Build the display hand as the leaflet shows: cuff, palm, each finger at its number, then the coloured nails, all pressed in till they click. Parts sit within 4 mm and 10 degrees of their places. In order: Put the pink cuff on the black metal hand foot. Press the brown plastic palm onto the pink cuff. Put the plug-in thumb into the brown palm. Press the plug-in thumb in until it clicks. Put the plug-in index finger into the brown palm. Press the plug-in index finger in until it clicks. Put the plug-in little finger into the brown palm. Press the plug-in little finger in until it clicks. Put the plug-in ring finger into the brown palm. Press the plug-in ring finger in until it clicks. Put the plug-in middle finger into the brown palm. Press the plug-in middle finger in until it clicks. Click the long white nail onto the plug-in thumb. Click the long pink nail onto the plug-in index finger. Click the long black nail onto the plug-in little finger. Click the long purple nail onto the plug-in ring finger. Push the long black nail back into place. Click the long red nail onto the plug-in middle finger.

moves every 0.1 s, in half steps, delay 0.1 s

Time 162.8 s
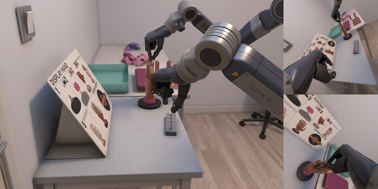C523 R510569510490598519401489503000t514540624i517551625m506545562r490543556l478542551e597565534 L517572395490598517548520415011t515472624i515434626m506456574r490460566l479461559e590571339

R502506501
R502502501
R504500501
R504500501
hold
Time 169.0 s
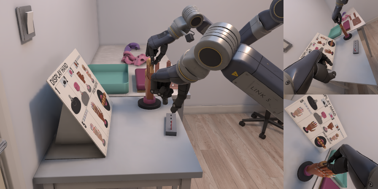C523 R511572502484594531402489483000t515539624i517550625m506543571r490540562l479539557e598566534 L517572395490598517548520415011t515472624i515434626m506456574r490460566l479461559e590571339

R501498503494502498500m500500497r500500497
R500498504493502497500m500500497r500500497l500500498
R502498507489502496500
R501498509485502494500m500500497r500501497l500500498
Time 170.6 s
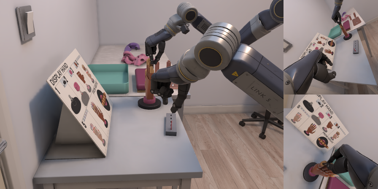C523 R511572504491598516401493488000t515538624i517550625m506544566r490542558l479541553e597565534 L517572395490598517548520415011t515472624i515434626m506456574r490460566l479461559e590571339

hold
hold
Rt501504499i500498499
Rt500499500i500501500
Rt500498500l500500499
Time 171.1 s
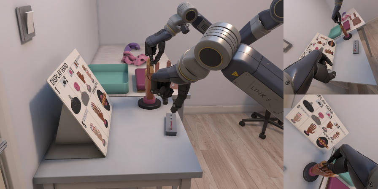C523 R511572504491598516401493488000t515538624i517550625m506544567r490542559l478541554e597565534 L517572395490598517548520415011t515472624i515434626m506456574r490460566l479461559e590571339

Rt500498500i500504501
Rt500497499i499506501
Rt500493500i498514501m500500501r500499502l500500501
Rt501491500i498517500m500499504r500498503
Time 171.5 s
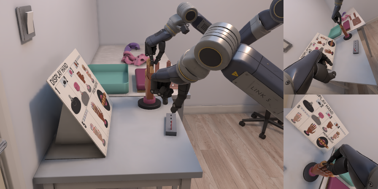C523 R511572504491598516401493488000t515533624i517553626m506544567r490541560l478541553e597565534 L517572395490598517548520415011t515472624i515434626m506456574r490460566l479461559e590571339

Rt500496500i498511499m500499505r500499505
Rt500501500i499504499m500500505r500500504l501498503
Ri500499500m500500502r500500502l501498503
Rm500500502r500500502l501499503
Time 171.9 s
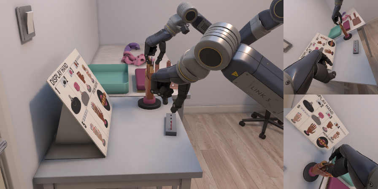C523 R511572504491598516401493488009t515530624i515564625m506543573r490540565l479539557e597565534 L517572395490598517548520415011t515472624i515434626m506456574r490460566l479461559e590571339

hold
Rt500501500l500500502
hold
R502496501
R502490501
R508482496
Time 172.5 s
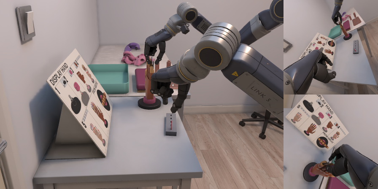C523 R511572504491598516401493488007t515531624i516563625m506543574r490540566l479539559e597565534 L517572395490598517548520415011t515472624i515434626m506456574r490460566l479461559e590571339

R516472491499502502500
R525476477499506502500
R536490456500514500500e489502489
R541514436500520500500e488512476
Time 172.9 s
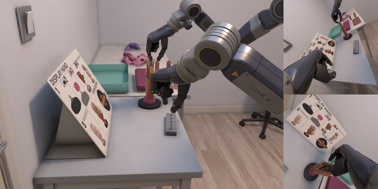C523 R515568500491598516401492492007t515531624i516563625m506543574r490540566l478539559e595564533 L517572395490598517548520415011t515472624i515434626m506456574r490460566l479461559e590571339

R536538422501524503500e489524462
R529554417501526503500e488528451
R524562417501526503500e488528446
R522566419501522503500e488526446
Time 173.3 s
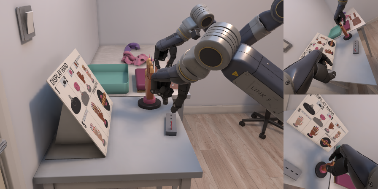C523 R521577483492598518401490510007t515531624i516563625m506543574r490540566l478539559e592570523 L517572395490598517548520415011t515472624i515434626m506456574r490460566l479461559e590571339

R519568420499516502500e492522448
R516568423499510502500
R515570425
R517570427
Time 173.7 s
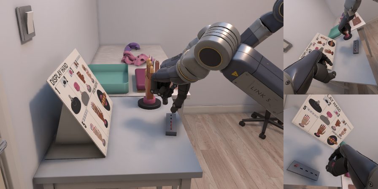C523 R525592465493598519403489521007t515531624i516563625m506543574r490540566l478539559e591575512 L517572395490598517548520415011t515472624i515434626m506456574r490460566l479461559e590571339

R516568434
R511556447
R508538467
R506520483e496500494
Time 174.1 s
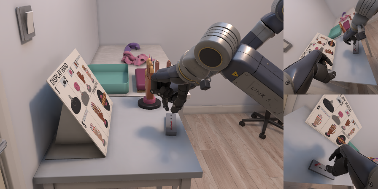C523 R527606452493598519403489521007t515531624i516563625m506543574r490540566l479539559e592577504 L517572395490598517548520415011t515472624i515434626m506456574r490460566l479461559e590571339

R504508495
hold
hold
hold
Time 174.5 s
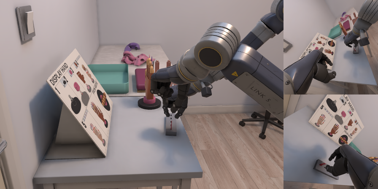C523 R527608450493598519403489521007t515531624i516563625m506543574r490540566l478539559e591577504 L517572395490598517548520415011t515472624i515434626m506456574r490460566l479461559e590571339

hold
hold
R502496501
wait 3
R503510503500498500500
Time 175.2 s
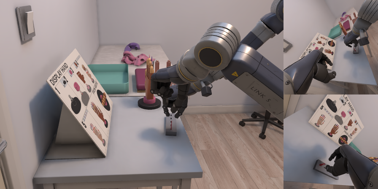C523 R527607450493598519403489521007t515531624i516563625m506543574r490540566l478539559e591577504 L517572395490598517548520415011t515472624i515434626m506456574r490460566l479461559e590571339

R503518503
R501522503
R501522503
R502518501
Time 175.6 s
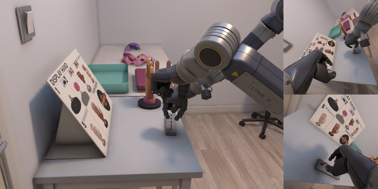C523 R527611450493598519403489520007t515531624i516563625m506543574r490540566l478539559e593578505 L517572395490598517548520415011t515472624i515434626m506456574r490460566l479461559e590571339

R502512501
R502506501
hold
hold
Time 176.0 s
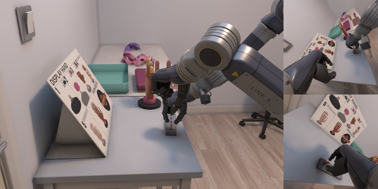C523 R527614450493598519403489520007t515531624i516563625m506543574r490540566l478539559e594579505 L517572395490598517548520415011t515472624i515434626m506456574r490460566l479461559e590571339

Rt500504500i500496500
Rt500505500
Rt500505500i500495500
Rt500505500i500495500
Rt500505500i501495500
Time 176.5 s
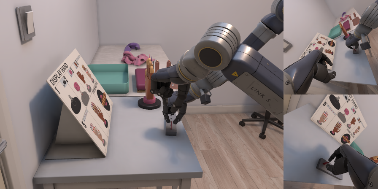C523 R527614450493598519403489520000t515536624i516558625m506543574r490540566l478539559e594579505 L517572395490598517548520415011t515472624i515434626m506456574r490460566l479461559e590571339

Rt500505500i501495500
Rt500505500i501495500
Rt500504499i500496499
R504496501t501507497i501492497m500500498r500500498l500501499
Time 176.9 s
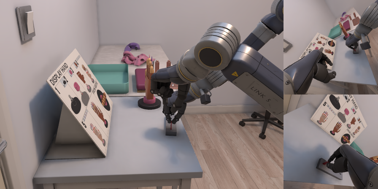C523 R527614450493598519403489520000t515540625i517554626m506543574r490540566l478539559e594579505 L517572395490598517548520415011t515472624i515434626m506456574r490460566l479461559e590571339

R504492501t501511495i502488495m500500497r500500497l501500497
R502488501498500499500i502489496m500500497l501501497
R501486503t501511496m500500497r500500497
R500484504m500500497r500500497l501501498
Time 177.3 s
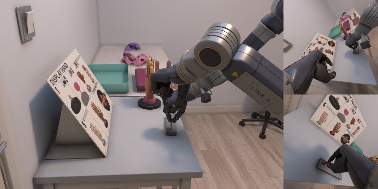C523 R527612450493598518403489520000t515542624i517553625m506543571r490540563l479540556e593579505 L517572395490598517548520415011t515472624i515434626m506456574r490460566l479461559e590571339

R501472515500498500500i502489496m500500497l500500498
R498458529500496500500m500500497r500500497l500500498
R494444549500492500500e501488537
R495432564502488501500m500500497r500501497l500501498e505486549
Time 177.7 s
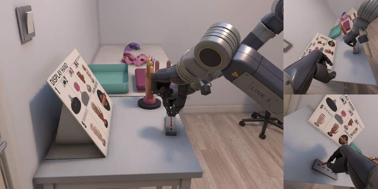C523 R526605455493598517402490518000t515542624i517553626m506543567r490540560l479540554e593577510 L517572395490598518548520415011t515472624i515434626m506456574r490460566l479461559e590571339

R494426574502486501500e508486552
R492426578501486498500e508484554
R491428580501484498500t502511497m500501498r500501498l500501498e508478554
R489428581500484500500
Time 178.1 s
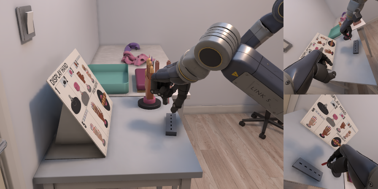C523 R524589471491598517401490507000t515542624i517552626m506543565r490541558l479541552e596574521 L517572395490598517548520415011t515472624i515434626m506456574r490460566l479461559e590571339

R489428581500486500500
R488430583500490500500m500501499r499502499
R486432584500494500500
R484436584
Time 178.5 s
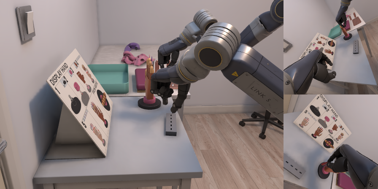C523 R521573489489598516401489497000t515542624i517553626m506545563r490543556l478542551e597568531 L517572395490598517548520415011t515472624i515434626m506456574r490460566l479461559e590571339

R481440585e497460542
R477444585
R470456581
R467474571
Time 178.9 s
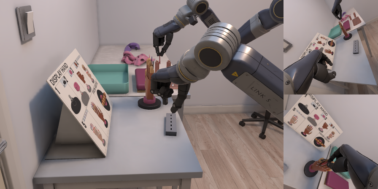C523 R516561508489598516401490497000t515542624i517553626m506545563r490543556l478542551e597560539 L517572395490598517548520415011t515472624i515434626m506456574r490460566l479461559e590571339

R471490549
R479502526
R492504510
hold
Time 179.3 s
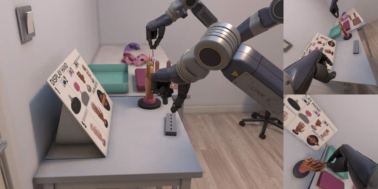C523 R511559517490598516401490497000t515542624i517553626m506545563r490543556l478542551e597558540 L517572395490598517548520415011t515472624i515434626m506456574r490460566l479461559e590571339

hold
hold
Rt503510496
hold
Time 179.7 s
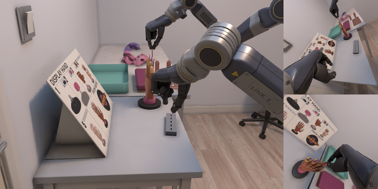C523 R511559517489598516401490497000t515542624i517553626m506545563r490543556l478542551e597558540 L517572395490598517548520415011t515472624i515434626m506456574r490460566l479461559e590571339

R501500498
hold
hold
hold
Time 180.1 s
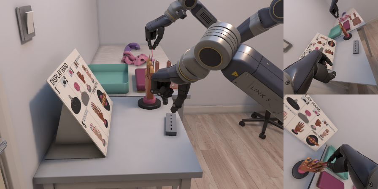C523 R510559517489598516401490497000t516542624i517553626m506545563r490543556l478542551e597558540 L517572395490598517548520415011t515472624i515434626m506456574r490460566l479461559e590571339

R502504501500498504500
R501508503498496510500
R501510503
R501512503499500504500
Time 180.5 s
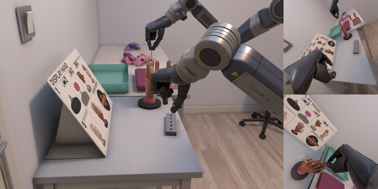C523 R510561517485598516401486495000t516542624i517553626m506545563r490543556l478542551e599561540 L517572395490598517548520415011t515472624i515434626m506456574r490460566l479461559e590571339

R497512501
R497508501
R498508499
R500508500
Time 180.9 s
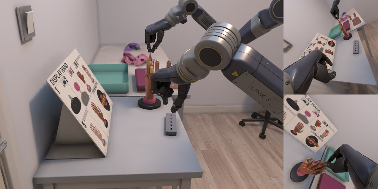C523 R509563518484598515401485496000t516542624i517553626m506545563r490543556l478542551e600562539 L517572395490598517548520415011t515472624i515434626m506456574r490460566l479461559e590571339

R503508499
R504506501
R504504501
R504504501
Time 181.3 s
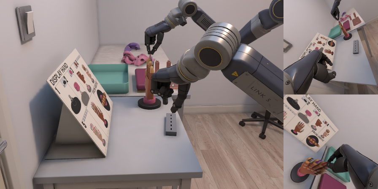C523 R509565517484598515401485496000t516542624i517553626m506545563r490543556l478542551e601563539 L517572395490598517548520415011t515472624i515434626m506456574r490460566l479461559e590571339

hold
hold
hold
R502502501t503512496i502487495
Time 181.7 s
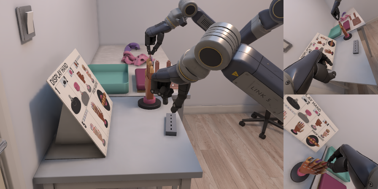C523 R509565517484598515401485496000t515542624i517553626m506545563r490543556l478542551e601564539 L517572395490598517548520415011t515472624i515434626m506456574r490460566l479461559e590571339

R502504501500502500500i502486494
R503506499500504500500
R503508499
R503510499
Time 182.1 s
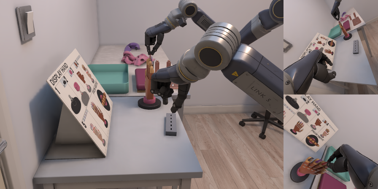C523 R509566517484597516401484497000t515542624i518552625m506545563r490543556l478542551e601564538 L517572395490598517548520415011t515472624i515434626m506456574r490460566l479461559e590571339

R502512501
R502514501
R502514501
R502514501
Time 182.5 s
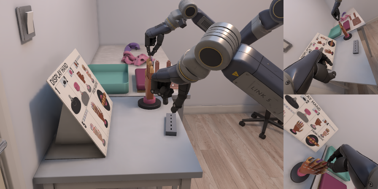C523 R509566517484597516401484497000t515542624i518552625m506545563r490543556l478542551e601565538 L517572395490598517548520415011t515472624i515434626m506456574r490460566l479461559e590571339

R502510501
hold
hold
hold
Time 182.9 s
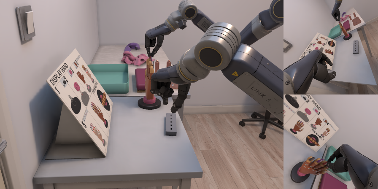C523 R509567517484597516401484497000t515542624i518552625m506545563r490543556l478542551e602565538 L517572395490598517548520415011t515472624i515434626m506456574r490460566l479461559e590571339

R502506501
R502504501
R502500501
Rt504512495
hold
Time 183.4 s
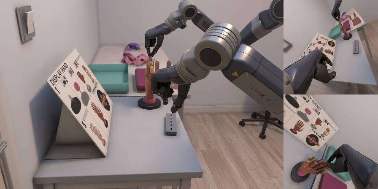C523 R509567518484598516401484497000t516542624i518552625m506545563r490543556l478542551e602565538 L517572395490598517548520415011t515472624i515434626m506456574r490460566l479461559e590571339

hold
Rt502506498i500493497
Rt500500501i500499500
Rt500498500i500501500
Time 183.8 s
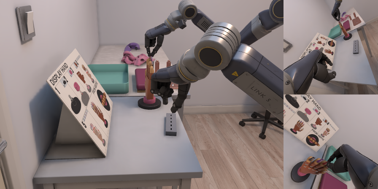C523 R509567517484598516401485497000t515541624i517553626m506545563r490543556l478542551e602565538 L517572395490598517548520415011t515472624i515434626m506456574r490460566l479461559e590571339

Rt500497500i500503500
Rt500497499i500504499
Rt500492500i499508500m500499503r500499502l500499501
Rt500484500i499516500m500500504r501496503l501497503
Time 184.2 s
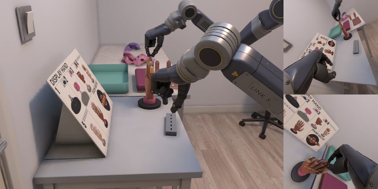C523 R509568518485598515401485497000t515538624i517556625m506545563r490543556l478542551e602565538 L517572395490598517548520415011t515472624i515434626m506456574r490460566l479461559e590571339

Rt500477500i498522500m500497506r500499505l501498505
Rt500482500m500499506r500499504
Rm500500506r500501505l500500503
Rm500501505r500499505l500500503
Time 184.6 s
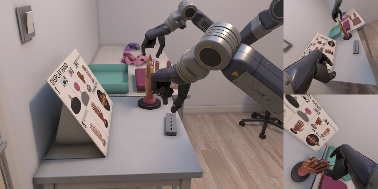C523 R509568518484598516401485497030t515516624i515579625m506543571r490541562l479539556e602565538 L517572395490598517548520415011t515472624i515434626m506456574r490460566l479461559e590571339

Rl500500503
Rr500500502
Rr500500501l500500502
hold
R504496500
hold
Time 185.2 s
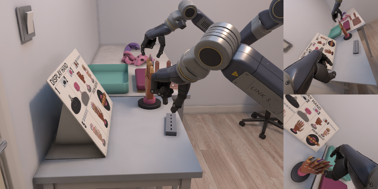C523 R509567517484598516401485497032t515514624i515579625m506544574r490540566l478539560e602565538 L517572395490598517548520415011t515472624i515434626m506456574r490460566l479461559e590571339

R502496501
R502496501
R502492501
R506484502
